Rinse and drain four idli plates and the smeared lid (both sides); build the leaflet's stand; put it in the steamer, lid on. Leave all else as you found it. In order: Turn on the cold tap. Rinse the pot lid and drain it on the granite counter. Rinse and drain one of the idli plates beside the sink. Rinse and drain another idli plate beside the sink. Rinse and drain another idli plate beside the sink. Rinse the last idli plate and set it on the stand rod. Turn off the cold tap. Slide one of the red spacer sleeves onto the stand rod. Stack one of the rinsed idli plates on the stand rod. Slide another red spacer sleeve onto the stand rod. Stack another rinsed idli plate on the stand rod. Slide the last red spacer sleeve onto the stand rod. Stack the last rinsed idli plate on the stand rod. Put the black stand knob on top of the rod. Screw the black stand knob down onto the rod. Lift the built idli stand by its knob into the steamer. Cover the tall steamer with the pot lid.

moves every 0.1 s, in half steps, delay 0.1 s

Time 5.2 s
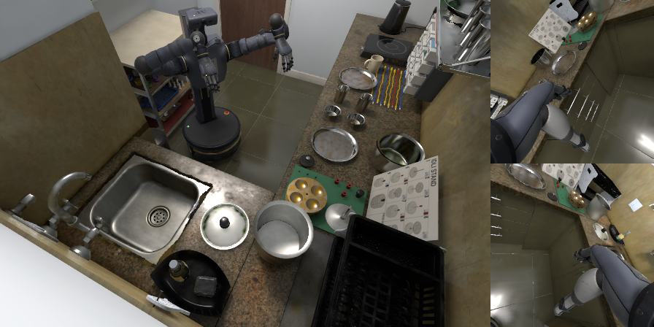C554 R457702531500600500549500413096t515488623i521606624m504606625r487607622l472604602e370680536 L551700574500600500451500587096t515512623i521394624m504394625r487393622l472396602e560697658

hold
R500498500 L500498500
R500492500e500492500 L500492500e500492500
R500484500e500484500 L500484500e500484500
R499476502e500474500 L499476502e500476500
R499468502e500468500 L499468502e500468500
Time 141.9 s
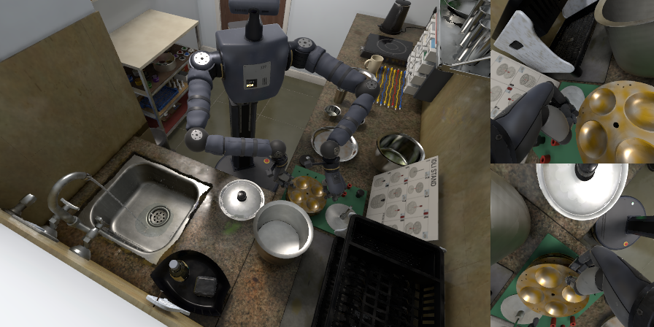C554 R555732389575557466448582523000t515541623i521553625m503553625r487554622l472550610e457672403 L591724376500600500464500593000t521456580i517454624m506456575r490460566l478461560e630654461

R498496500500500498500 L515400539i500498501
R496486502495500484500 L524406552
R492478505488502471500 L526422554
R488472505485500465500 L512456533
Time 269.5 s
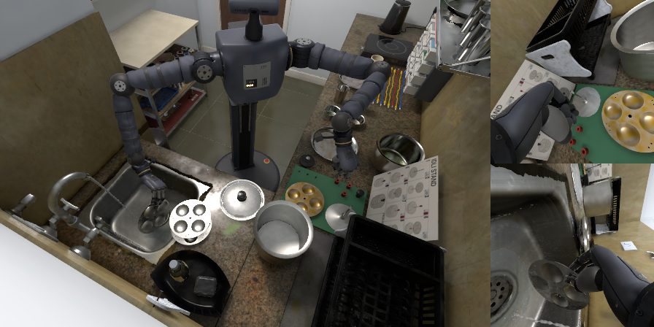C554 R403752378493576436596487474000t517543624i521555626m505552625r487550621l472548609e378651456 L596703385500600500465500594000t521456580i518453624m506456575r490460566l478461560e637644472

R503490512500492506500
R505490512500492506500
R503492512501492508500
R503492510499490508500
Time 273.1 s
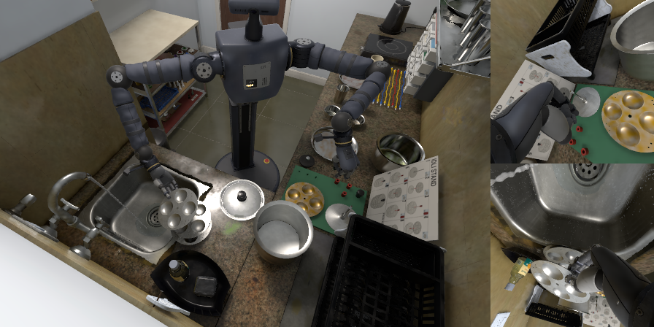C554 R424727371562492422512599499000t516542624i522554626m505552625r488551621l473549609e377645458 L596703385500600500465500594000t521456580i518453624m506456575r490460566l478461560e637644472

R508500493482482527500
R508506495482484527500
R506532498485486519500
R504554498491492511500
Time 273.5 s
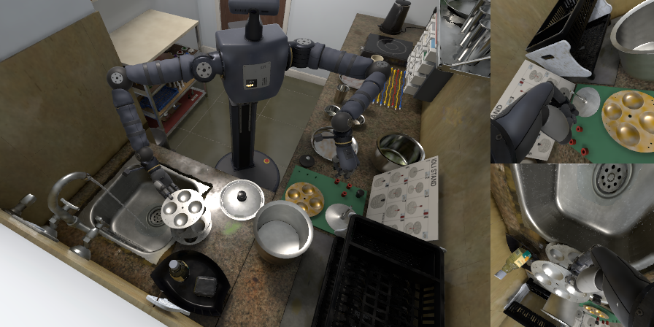C554 R426730370572495431495599487000t516542624i522554626m505552625r488551621l473549609e378648457 L596703385500600500465500594000t521456580i518453624m506456575r490460566l478461560e637644472

R500544500496496506500
hold
hold
hold
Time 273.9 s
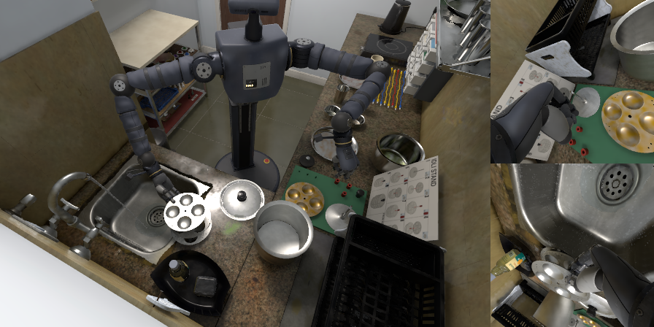C554 R426736370574496433492599486000t516542624i522554626m505552625r488551621l473549609e378652455 L596703385500600500465500594000t521456580i518453624m506456575r490460566l478461560e637644472

hold
hold
R500500498
R500498498
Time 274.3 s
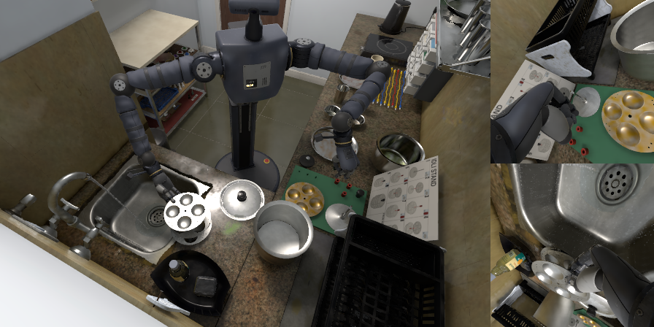C554 R426736370574496433492599486000t516542624i522554626m505552625r488551621l473549609e378652455 L596703385500600500465500594000t521456580i518453624m506456575r490460566l478461560e637644472

hold
Rt503542473m500490495r500497499
hold
hold
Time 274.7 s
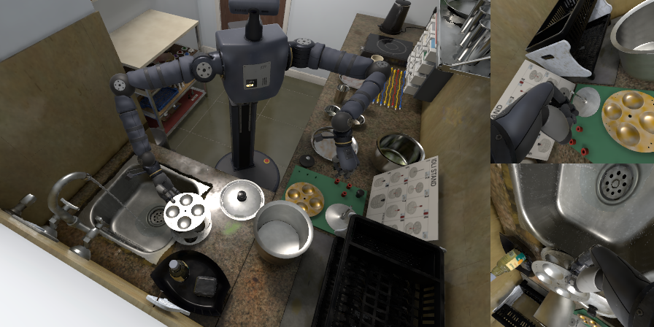C554 R426735370574496433492599486000t516542624i522554626m505552625r488551621l473549609e378652455 L596703385500600500465500594000t521456580i518453624m506456575r490460566l478461560e637644472

hold
hold
hold
hold
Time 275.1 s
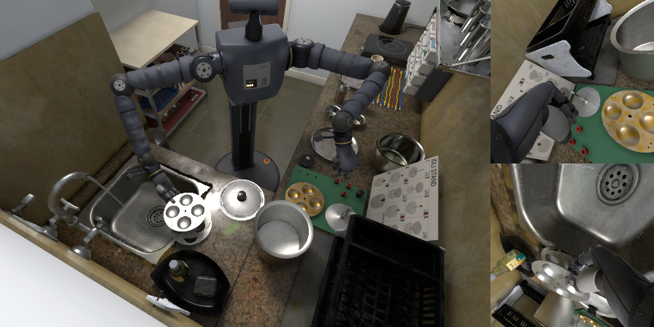C554 R426735370574496433492599486000t516542624i522554626m505552625r488551621l473549609e378652455 L596703385500600500465500594000t521456580i518453624m506456575r490460566l478461560e637644472

R500504502504500502500
R498508502508500503500
R498510502510500505500
R498510502508500505500
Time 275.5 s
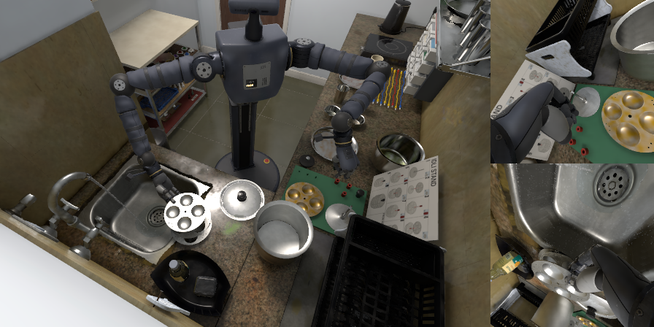C554 R425737370574502433489599491000t516542624i522554626m505552625r488551621l473549609e378652455 L596703385500600500465500594000t521456580i518453624m506456575r490460566l478461560e637644472

R500510502509500507500
R500510502509500507500
R500510500509500507500
R502510500509500507500
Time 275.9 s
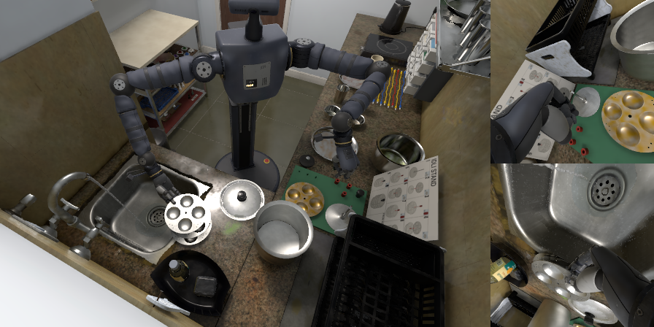C554 R425740371573510433484599497000t516542624i522554626m505552625r488551621l473549609e378652455 L596703385500600500465500594000t521456580i518453624m506456575r490460566l478461560e637644472

R502510500509500507500
R500512500509500507500
R500508500504500506500
R500502500r501496498l501499499
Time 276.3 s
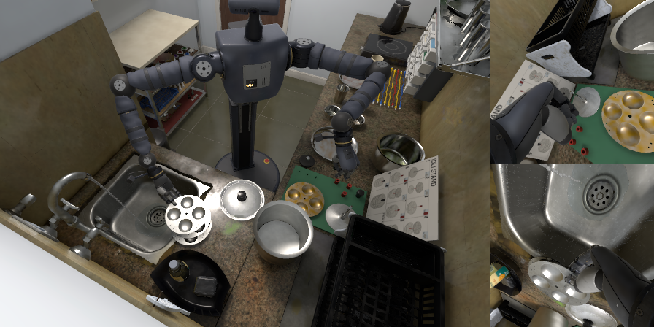C554 R425742370573517434479598502000t516542624i522554626m505552625r488551622l472549609e379652455 L596703385500600500465500594000t521456580i518453624m506456575r490460566l478461560e637644472

hold
hold
hold
hold
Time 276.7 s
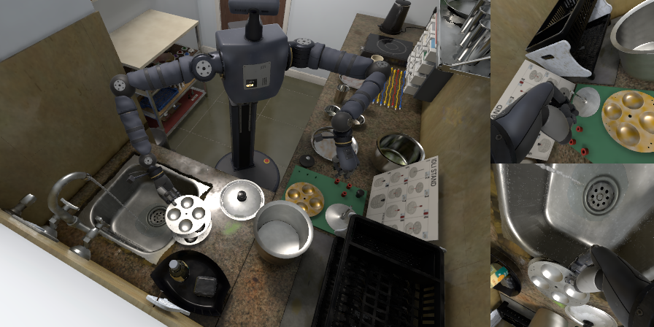C554 R425742370573517434479598502000t516542624i522554626m505552625r488551621l472549609e379652455 L596703385500600500465500594000t521456580i518453624m506456575r490460566l478461560e637644472

R500502504
hold
hold
hold
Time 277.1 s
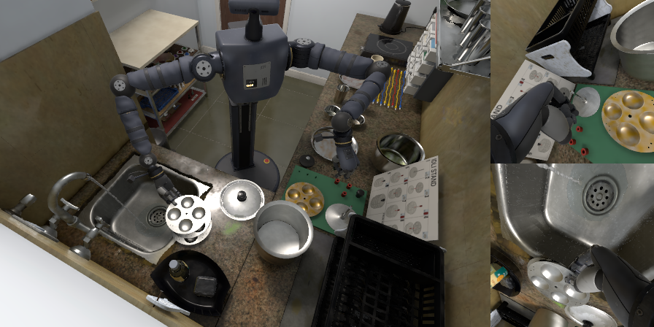C554 R425742371573517434479598502000t516542624i522554626m505552625r488551621l472549609e379652455 L596703385500600500465500594000t521456580i518453624m506456575r490460566l478461560e637644472

hold
hold
hold
hold
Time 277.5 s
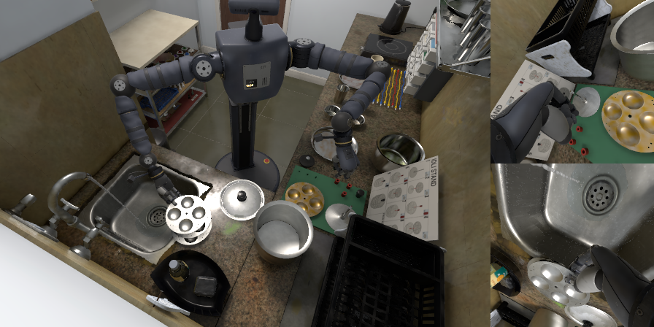C554 R425742371573517434479598502000t516542624i522554626m505552625r488551621l472549609e379652455 L596703385500600500465500594000t521456580i518453624m506456575r490460566l478461560e637644472

hold
hold
Rl502499500
hold
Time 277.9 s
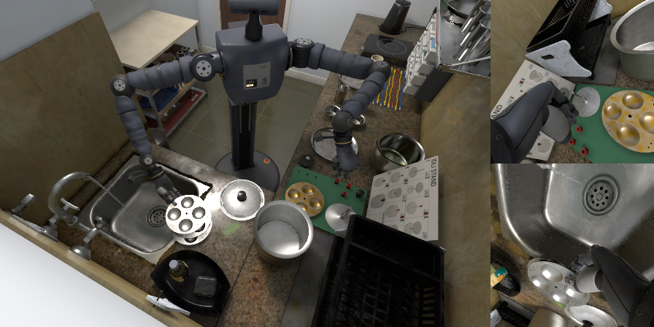C554 R425742371573517434479598502000t516542624i522554626m505552625r488551621l473549609e379652455 L596703385500600500465500594000t521456580i518453624m506456575r490460566l478461560e637644472

hold
hold
hold
hold
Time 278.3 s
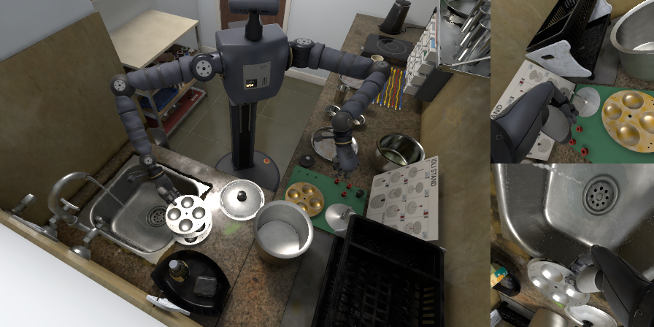C554 R425742371573517434479598502000t516542624i522554626m505552625r488551621l473549609e379652455 L596703385500600500465500594000t521456580i518453624m506456575r490460566l478461560e637644472

hold
hold
hold
hold
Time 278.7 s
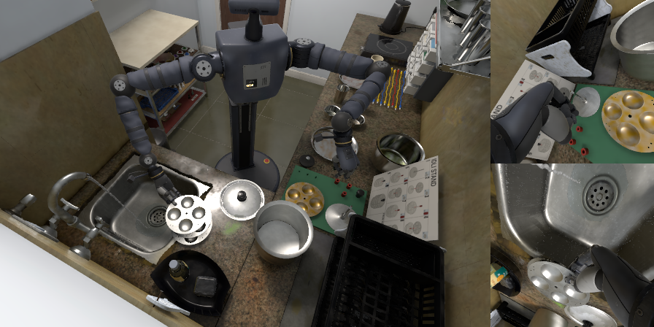C554 R425742371573517434479598502000t516542624i522554626m505552625r488551621l473549609e379652455 L596703385500600500465500594000t521456580i518453624m506456575r490460566l478461560e637644472

hold
hold
hold
hold
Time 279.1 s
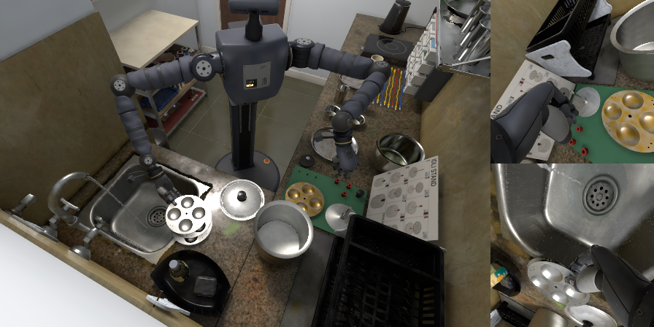C554 R425742371573517434479598502000t516542624i522554626m505552625r488551621l473549609e379652455 L596703385500600500465500594000t521456580i518453624m506456575r490460566l478461560e637644472

Rt503540476i497473486m500491495 L496506496
Rt500521491i498486494m500496498r500498499l501499500 L480528473
Rt500499500i501500500m499500500r500501500l500501500 L462554447
Rt500498500i501501500m500502500r500502500l500502500 L451570433
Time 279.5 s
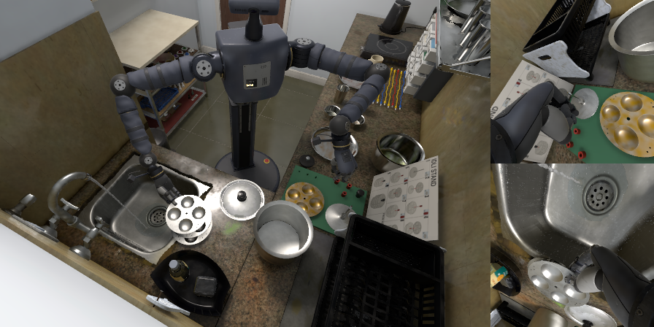C554 R426742371573517434479598502000t516541625i522554626m505553625r488551622l473549609e379652455 L592709380500600500465500594000t521456580i518453624m506456575r490460566l478461560e633647466

R498500498t500498500i500503500m500503500r500503500l500503500 L449574433
Rt500498500i500504500m501504500r500504500l500504500 L454578441e446538442
R500496502t499491499i500509499m500509500r500509500l500510500 L458582449e444540448
R502496502t499490499i499509499m500513500r500509500l500515500 L471590462e451548461
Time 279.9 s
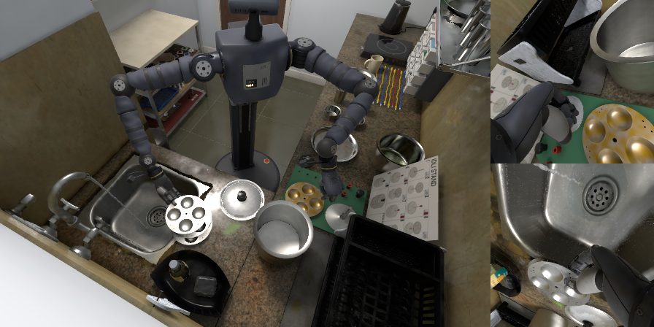C554 R425742371573517434479598502007t516537625i522559626m505558625r488556621l473555609e379652455 L582725367500600500465500594000t521456580i518453624m506456575r490460566l478461560e621655452

R498496504i499506499m499513500r500508500l500512500 L480592475e462552479
R481496515t499496500m499511500 L491560489e479534491
R466496530m499504501 L498522498e494512498
R459494541i500499500m499497500
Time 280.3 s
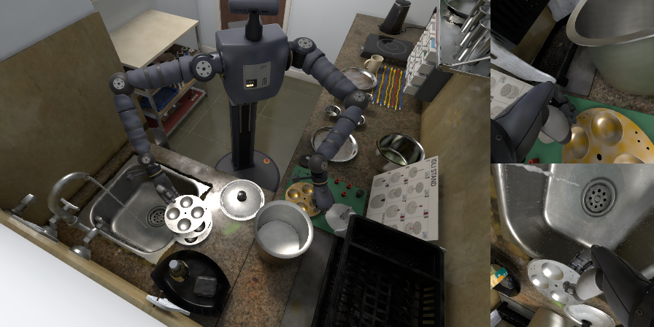C554 R422742374573517434479598502025t515529624i521566625m504571625r488564621l473566609e378649456 L579738364500600500465500594000t521456580i518453624m506456575r490460566l478461560e616663449

R467492546500500498500i500499500m500493500
R506486558504500496500i500499500m500494500
R549480567506500494500
R578476559508500493500
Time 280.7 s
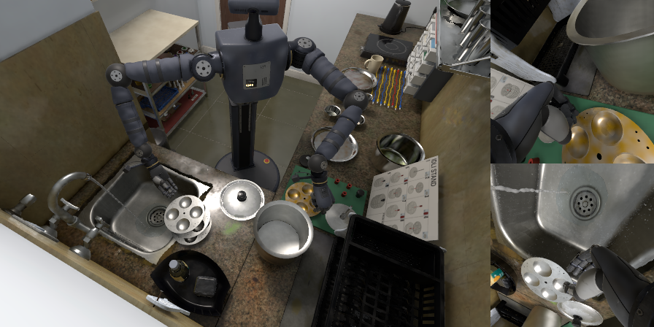C554 R422739386573517434481598505021t515529624i521565625m504565625r488564622l473566609e377642461 L579738364501600500465500594000t521456580i518453624m506456575r490460566l478461560e616663449

R593474543508500493500
R600476527508500495500
R605478511508500495500
R608480498510502495500
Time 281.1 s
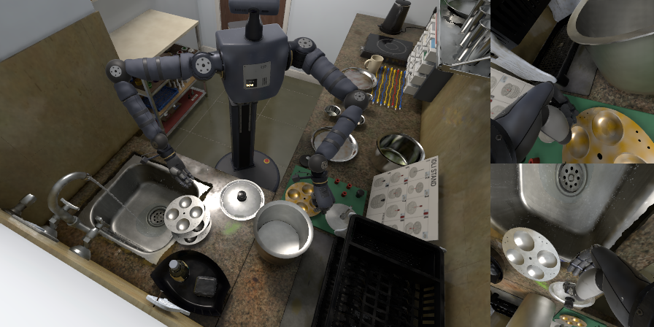C554 R443734392573518434485598510021t515529624i521565625m504564625r488564622l473566609e376643462 L579738364500600500465500594000t521456580i518453624m506456575r490460566l478461560e616663449

R610482492508502497500
R610484490508502497500
R609482488508502497500
R610484490508504499500
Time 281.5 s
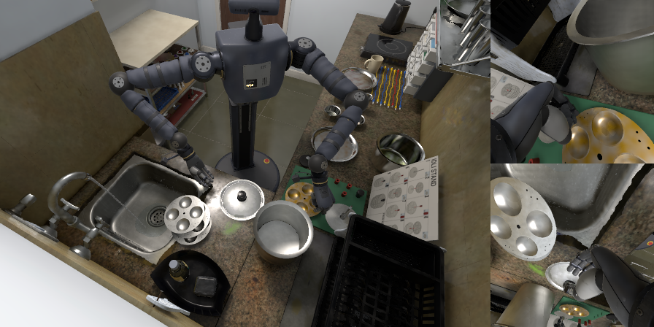C554 R466730390573521434487598517021t515529624i521565625m504564625r488564622l473566609e379653452 L579738364500600500465500594000t521456580i518453624m506456575r490460566l478461560e616663449

R610486490508504499500
R610488494510506499500e549572432
R610490498510506501500
R611492506510506503500
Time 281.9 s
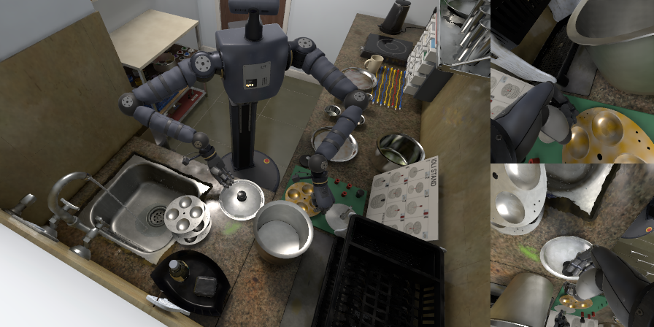C554 R490728389570525433488596524021t515529624i521565625m504564625r488564622l473566609e390668438 L579738364501600500465500594000t521456580i518453624m506456575r490460566l478461560e616662449

R611492508508508503500
R610496518510510503500
R608498524510510503500
R605502535510512505500
